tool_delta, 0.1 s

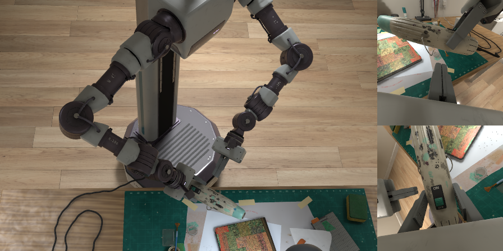R 120 1478 655, 62 79 4, -45 40 -80, 55. L 174 1486 711, -45 39 -80, -83 14 54, 0. Camera 1614, 5 85 53, 100 -6 0

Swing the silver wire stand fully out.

R500500499500500500491 L500500506
